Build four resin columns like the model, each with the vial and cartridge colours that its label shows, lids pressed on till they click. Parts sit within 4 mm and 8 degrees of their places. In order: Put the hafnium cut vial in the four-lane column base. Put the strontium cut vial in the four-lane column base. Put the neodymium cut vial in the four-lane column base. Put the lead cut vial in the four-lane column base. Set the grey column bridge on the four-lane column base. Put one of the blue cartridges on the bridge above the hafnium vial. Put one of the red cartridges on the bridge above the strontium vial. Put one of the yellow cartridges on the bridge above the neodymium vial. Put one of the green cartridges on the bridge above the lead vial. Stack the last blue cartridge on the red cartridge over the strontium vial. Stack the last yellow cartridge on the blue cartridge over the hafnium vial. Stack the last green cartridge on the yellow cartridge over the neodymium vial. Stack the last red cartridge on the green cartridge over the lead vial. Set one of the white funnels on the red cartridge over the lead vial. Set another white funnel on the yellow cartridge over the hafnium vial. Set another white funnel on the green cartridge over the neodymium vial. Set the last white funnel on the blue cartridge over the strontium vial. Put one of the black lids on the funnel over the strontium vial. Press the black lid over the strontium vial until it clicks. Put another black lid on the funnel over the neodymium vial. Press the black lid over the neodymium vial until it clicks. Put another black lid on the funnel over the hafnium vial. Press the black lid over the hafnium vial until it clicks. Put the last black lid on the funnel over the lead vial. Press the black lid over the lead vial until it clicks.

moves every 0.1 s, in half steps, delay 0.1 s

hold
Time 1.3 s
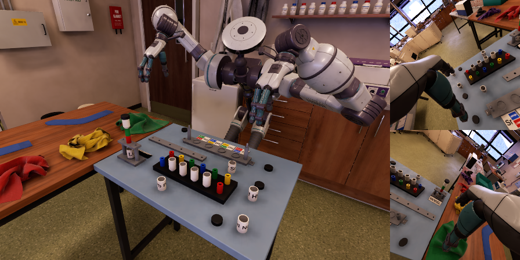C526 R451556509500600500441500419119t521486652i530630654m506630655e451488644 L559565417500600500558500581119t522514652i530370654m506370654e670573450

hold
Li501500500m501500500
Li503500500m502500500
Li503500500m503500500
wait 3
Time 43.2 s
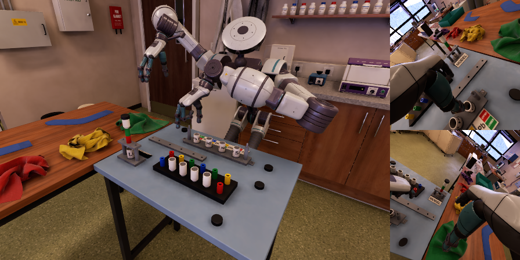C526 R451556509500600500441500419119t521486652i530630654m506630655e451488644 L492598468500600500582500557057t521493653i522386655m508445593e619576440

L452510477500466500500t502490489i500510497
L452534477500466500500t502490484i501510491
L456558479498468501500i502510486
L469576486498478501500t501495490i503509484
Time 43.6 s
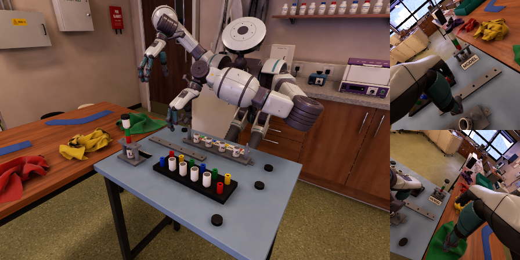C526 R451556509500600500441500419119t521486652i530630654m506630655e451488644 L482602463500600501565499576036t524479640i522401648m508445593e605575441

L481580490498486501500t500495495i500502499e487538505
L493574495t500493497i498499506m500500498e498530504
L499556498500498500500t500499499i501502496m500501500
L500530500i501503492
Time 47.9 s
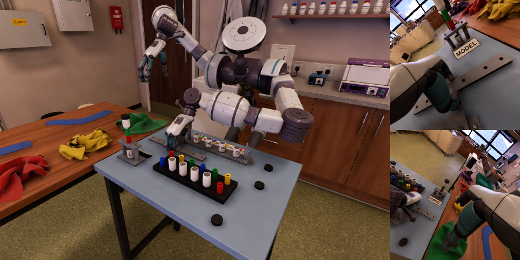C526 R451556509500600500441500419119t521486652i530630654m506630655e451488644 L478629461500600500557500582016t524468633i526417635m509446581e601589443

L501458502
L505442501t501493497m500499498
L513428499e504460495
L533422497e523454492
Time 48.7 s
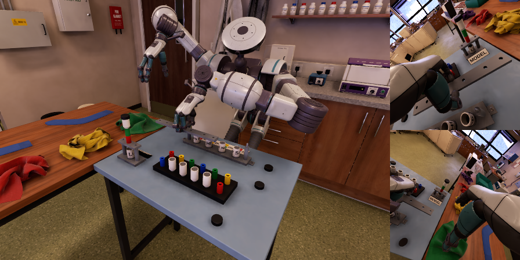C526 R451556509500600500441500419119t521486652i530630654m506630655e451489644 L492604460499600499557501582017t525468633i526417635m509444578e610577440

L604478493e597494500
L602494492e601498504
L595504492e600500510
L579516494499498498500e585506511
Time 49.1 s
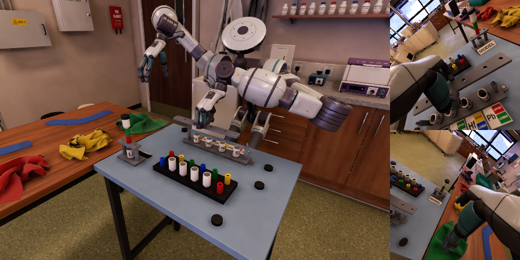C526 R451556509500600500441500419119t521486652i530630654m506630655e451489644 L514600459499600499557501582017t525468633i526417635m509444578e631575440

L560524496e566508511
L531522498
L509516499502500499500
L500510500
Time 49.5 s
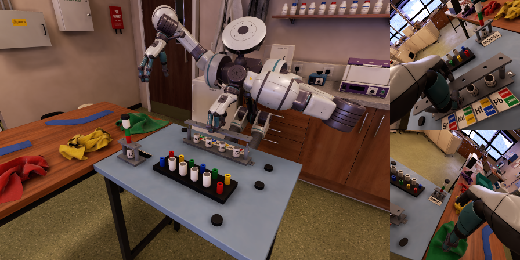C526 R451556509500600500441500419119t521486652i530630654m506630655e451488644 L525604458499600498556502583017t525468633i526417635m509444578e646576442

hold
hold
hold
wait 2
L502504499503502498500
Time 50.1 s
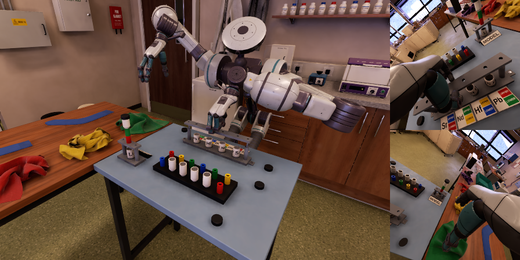C526 R451556509500600500441500419119t521486652i530630654m506630655e451488644 L525605458500600499556501583017t525468633i526417635m509444578e646577442

L503506498505502497500
L502504499
L500502500502500499500
L500506500
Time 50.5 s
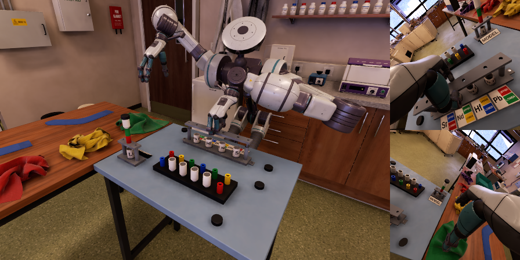C526 R451556509500600500441500419119t521486652i530630654m506630655e451488644 L525606458501600501557498582017t525468633i526417635m509444578e647577442

L500512500
L501516502
L501516502
L500516500
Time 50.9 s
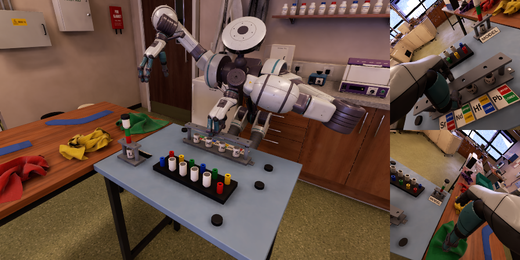C526 R451556509500600500441500419119t521486652i530630654m506630655e451488644 L525609458501600502557498582017t525468633i526417635m509444578e647579443

L500516500
L500510500
hold
hold
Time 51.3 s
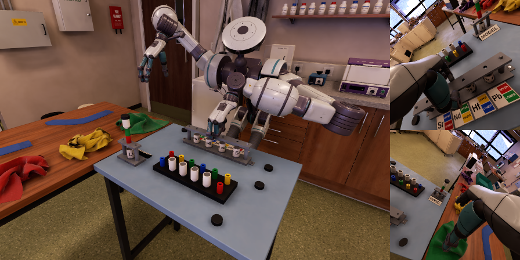C526 R451556509500600500441500419119t521486652i530630654m506630655e451488644 L525612458501600502557498582017t525468633i526417635m509444578e647580443

Lt500497499i501504499
L500498500t500500501i500501500
Lt500501500i500499500
hold
Lt500501499i500499499
Lt500502500
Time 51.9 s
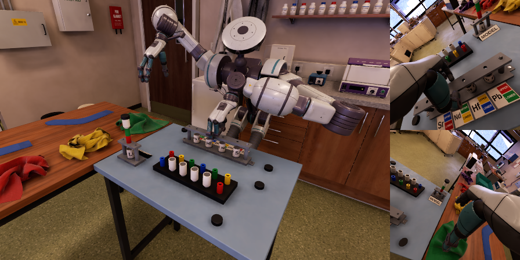C526 R451556509500600500441500419119t521486652i530630654m506630655e451488644 L525611458501600502557498582019t525469634i525415635m509444578e647580443

Lt500506501i499495500m500500501
L500498500t500507500i499492500m500501507
L500492500t500504499i499494500
L500484500t500501499m500500507
L500474500m500500507
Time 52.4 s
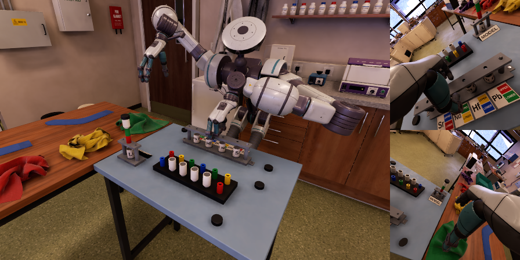C526 R451556509500600500441500419119t521486652i530630654m506630655e451488644 L525610458501600502557498582029t524476633i524408635m509445585e647580443

L500466500m500500507
L500466500
L500470500e495480499
L500484500m500500501
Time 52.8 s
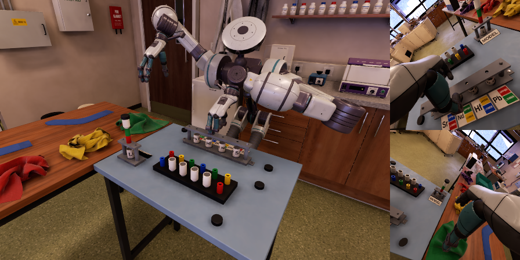C526 R451556509500600500441500419119t521486652i530630654m506630655e451488644 L525604458501600502557498582029t524476633i524408635m509445592e646577442

L500496500
hold
hold
Lt500501501i500499502m500500501
Lt500506510i500491512m499499514
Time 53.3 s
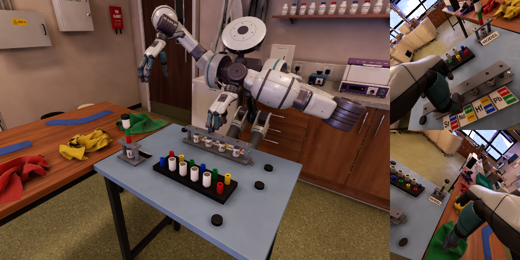C526 R451556509500600500441500419119t521486652i530630654m506630655e451488644 L525602458501600502557498582029t524476633i524408635m509445593e646576442

Lt500519518i502477518m498483541
Lt501531517i506469515m499455555
Lt498529508i506479506m501432543
Lt497517501i507492501m502449518
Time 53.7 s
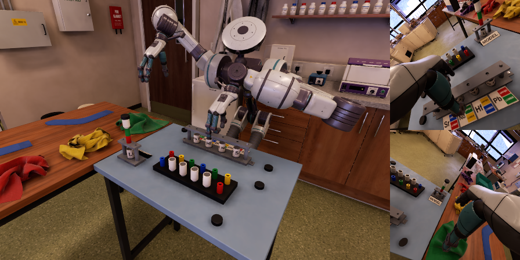C526 R451556509500600500441500419119t521486652i530630654m506630655e451488644 L525602458501600502557498582085t525502653i528376655m507416646e646576442

Lt497507499i505497499m502468502
Li503494498m501487499
hold
Lt500501500
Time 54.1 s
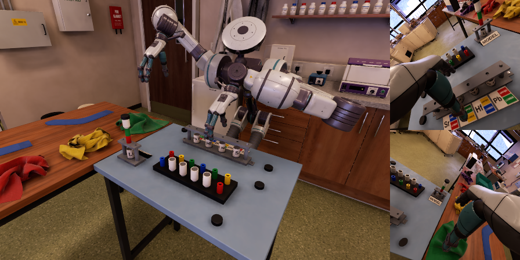C526 R451556509500600500441500419119t521486652i530630654m506630655e451488644 L525602458501600502557498582119t521513652i534371654m509371654e646576442

L493494495500502500500t500496501i500506501m500505500
L479488487500506500500t500492501i500510501m500508500
L460488474500512500500t500489501i500512500m500511500
L440496460499520503500t500488501i500510500m500511500
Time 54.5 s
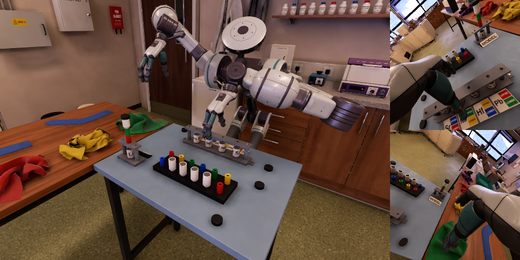C526 R451556509500600500441500419119t521486652i530630654m506630655e451488644 L522600456501600502559498580110t521509653i534379655m509377654e644575442

L426504450499524503500i500510500m500511500e462506494
L416510446498526501500i500510500m500510500e450506494
L411512445499528503500t500498498i500511500m500510500e444510495
L410516443499528503500t500495499i500510500m500511500e442514496
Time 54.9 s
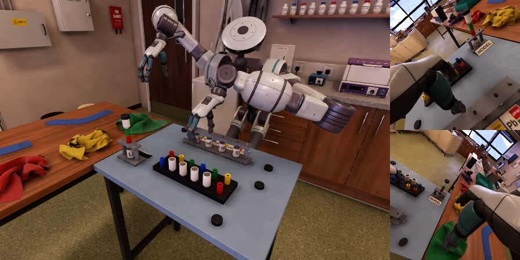C526 R451556509499600500441500419119t521486652i530630654m506630655e451488644 L505601445502600501573498568086t521498654i534393654m509390654e635576440

L412520442499528503500t500492499i500510500m500511500e441516497
L412520442498528504500t500490500i500511500m500511500e437514499
L414522443498528504500t500490500i500511500m500511500e438512501
L416522446498526504500t500489500i500511500m500511500
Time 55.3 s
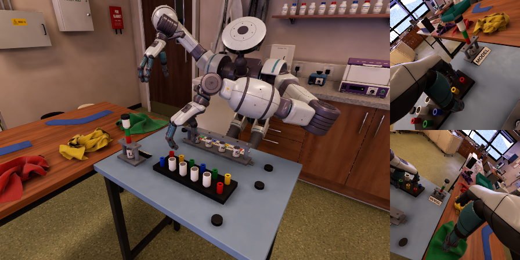C526 R451556509499600500441500419119t521486652i530630654m506630655e451488644 L486605433501600501586499551062t522488653i534406655m509405654e622579440

L427520452499524503500t500489500i500505500m500506500
L441516462499518503500t500489500i500505500m500505500
L459510473498512504500t500490500m500504500
L474506483498508504500t500500499i500502500m500502500
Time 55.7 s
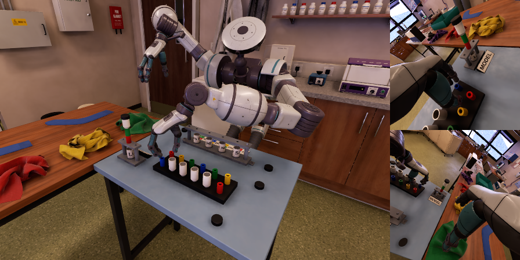C526 R451556509500600500441500419119t521486652i530630654m506630655e451488644 L472609423500600501593499537039t522474653i534415655m509414654e608581441

L486504492498504501500t500496499i500504499m500505499
Lt500498500i501500500m500501500
L500500500i500499500
Lt500497501
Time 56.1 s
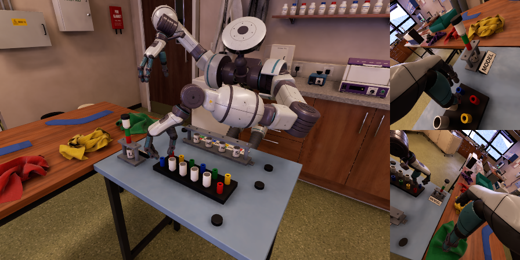C526 R451556509500600500441500419119t521486652i530630654m506630655e451488644 L469609421500600500594500534033t522470653i534417654m509417654e604582441

Lt500497500i499502500m500502500
Lt500499500i500500501m500499500
Lt500499500
Li500499500
hold
L500502500501502502500
L500506500
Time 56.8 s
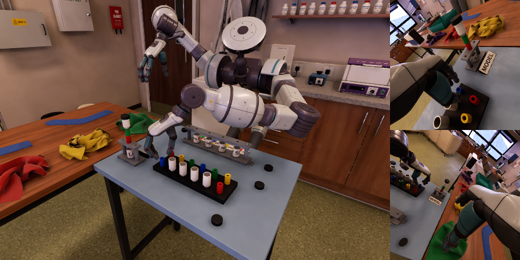C526 R451556509500600500441500419119t521486652i530630654m506630655e451488644 L469609421500600500594500534031t522468653i533417655m509416654e604582441

L502518499
L502538499e504510500
L500544500
L500528500
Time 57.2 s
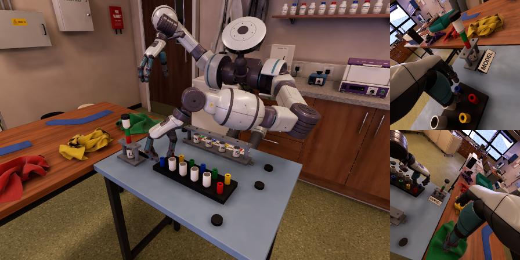C526 R451556509500600500441500419119t521486652i530630654m506630655e451488644 L469613421499600500594501534031t522468653i533417655m509416654e605584441

L500510500
hold
hold
hold
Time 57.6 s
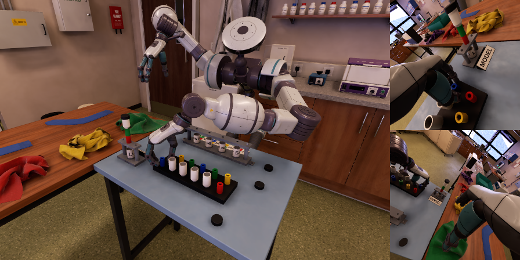C526 R451556509500600500441500419119t521486652i530630654m506630655e451488644 L469617421499600500594501534031t522468653i533417655m509416654e606585441

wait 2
L498502501502500499500t499497500i500504500m500503500
L498504501t499495500i500505500m500505500
Li500505500
Lt500496500i500505500m500505500
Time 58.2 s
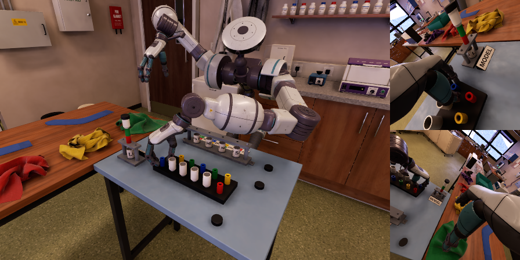C526 R451556509500600500441500419119t521486652i530630654m506630655e451488644 L469618422500600501594500534025t521465653i533420655m509419654e605586441

Lt500496500i500505500m500505500
Lt500496500i500506500m500505500
Lt500496500i500506500m500505500
L500498500t500501500i500501500m500505500
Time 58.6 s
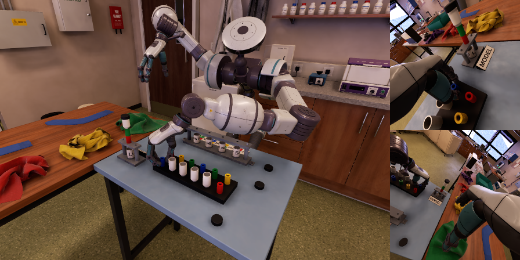C526 R451556509500600500441500419119t521486652i530630654m506630655e451488644 L469618421500600501594500534015t521460653i534426655m509425654e606586441

L500488500t500501500m500505500
L501472502t501496499i500504499m500501499
L506450506t501488497i499507498m500502498
L514434513499502498500t501487497
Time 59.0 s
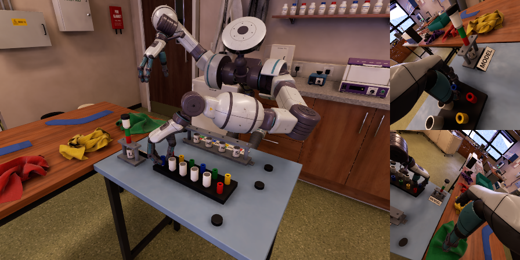C526 R451556509500600500441500419119t521486652i530630654m506630655e451488644 L469615422499600501594500534013t521461654i534428655m509429655e605584441

L532430528500504500500t501488497i499506498m500504498
L551434545500506500500t501488497i499507498e544472493
L567448556500506500500t502487496i498508497m500505498e561474493
L575464563500508500500t502486496i498509497m499506498e569486495
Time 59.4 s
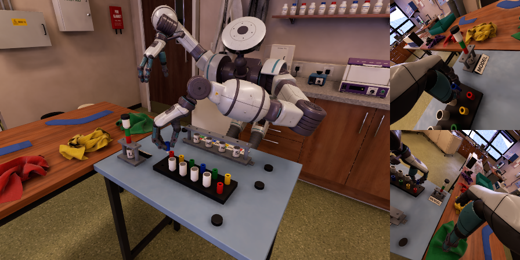C526 R451556509500600500441500419119t521486652i530630654m506630655e451488644 L477599429499600500595501530010t521458653i534428655m509428654e614577440

L580478567500508500500t502484495m499507497e575496498
L580486567502508499500i498510497e574498501
L581492569502508499500e574500504
L581498569502508499500e573502507
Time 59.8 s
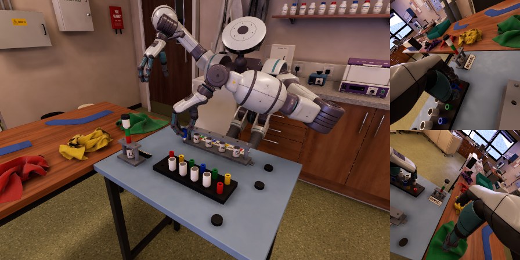C526 R451556509500600500441500419119t521486652i530630654m506630655e451488644 L492595442499600499597502526009t521458653i534428655m509429654e627577440

L580504567502508499500e574504508
L575506563502508499500e570504510
L563508554502508499500e557502511
L547506542502506499500
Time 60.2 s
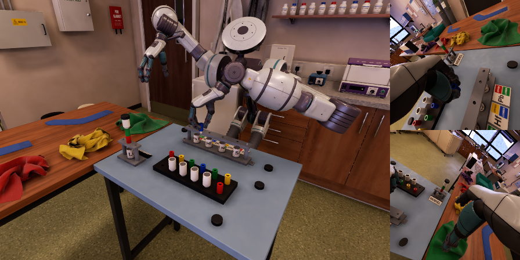C526 R451556509500600500441500419119t521486652i530630654m506630655e451488644 L509595456498600499598502520009t521458653i534428655m509429654e643577442

L532506528
L519504517502502499500
L509504508
hold
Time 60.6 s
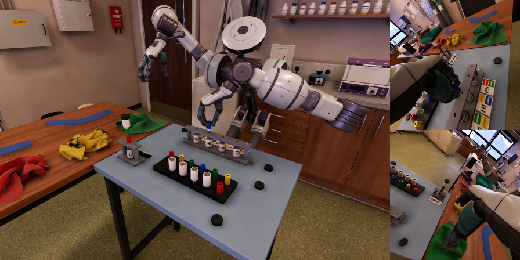C526 R451556509500600500441500419119t521486652i530630654m506630655e451488644 L517596463498600499599502517009t521458653i534428655m509429654e650578443

hold
hold
hold
L499506498509500499500
L501510497516500500500
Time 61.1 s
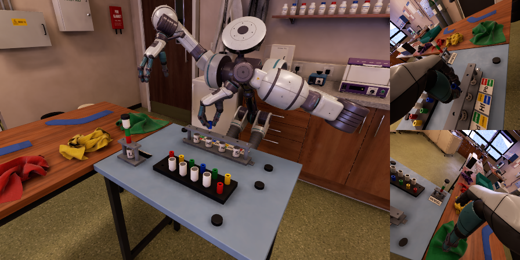C526 R451556509500600500441500419119t521486652i530630654m506630655e451488644 L518596463498600500599502517009t521458653i534428655m509429654e651578443

L501510497
L500508500504500502500
L500512500
L500518500
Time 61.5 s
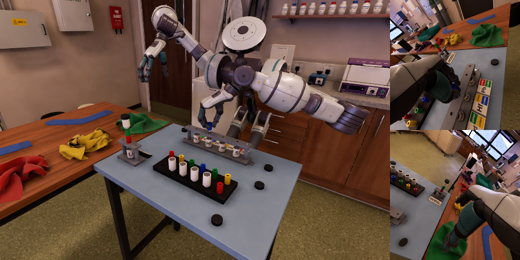C526 R451556509500600500441500419119t521486652i530630654m506630655e451488644 L518598463498600507599501517009t521458653i534428655m509429654e652580444

L500522500i498511496m500505498
L500520500
L500516500
L500514500
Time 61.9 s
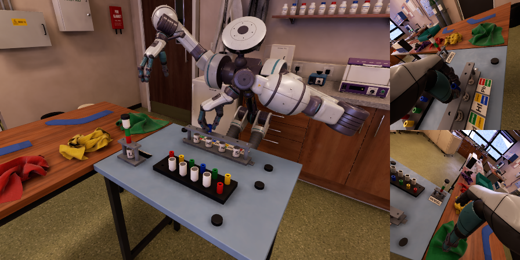C526 R451556509500600500441500419119t521486652i530630654m506630655e451488644 L518601463497600507599502517009t521458653i534429655m509429654e653581444

hold
hold
L500506500t502488496i498508497m500504498
L500504500t501496499i499503499m500501499
L500504500t500501500i500499500m500499500
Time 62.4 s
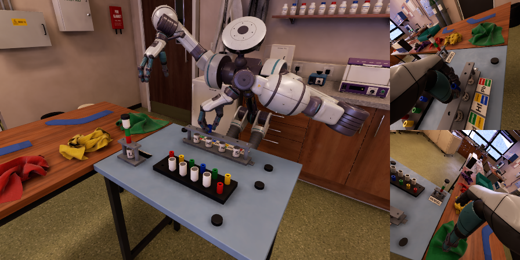C526 R451556509500600500441500419119t521486652i530630654m506630655e451488644 L518601463497600507599502517009t521458653i534429655m509429654e653582444

hold
Lt500501500i500499500m500499500
Lm500499500
Lt500503500i500497500m500497500
L500498500t501507500i500491499m500492500
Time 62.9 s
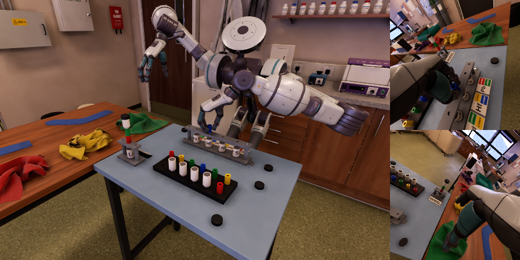C526 R451556509500600500441500419119t521486652i530630654m506630655e451488644 L518601463497600507599502517013t521460653i534427655m509427654e653582444

L500482500t501509500i499487499m500488501
L500464500499500498500t501505500i499492500m500492501
L501454502496500498500e490470494
L506452503494500497500i500501500
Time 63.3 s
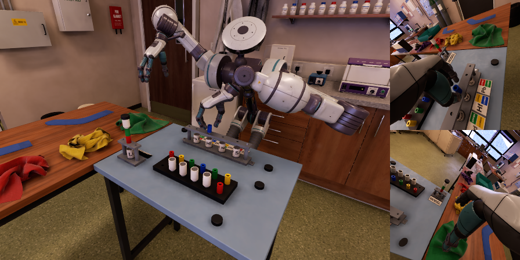C526 R451556509500600500441500419119t521486652i530630654m506630655e451488644 L518596463498600506599501517032t521468653i534415655m509416654e651580444

L514466504494500497500
L522486506494500497500
L525502504
L523508503
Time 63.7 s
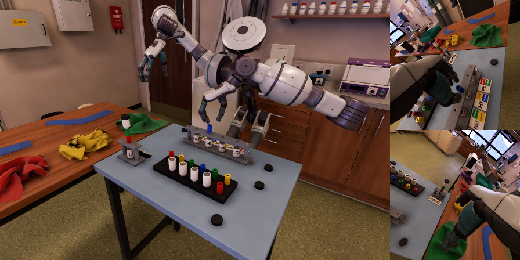C526 R451556509500600500441500419119t521486652i530630654m506630655e451488644 L521591464500600501599500517032t521468653i534416654m509416655e652575443

L513516502
L504522500
L499528498
L497530499
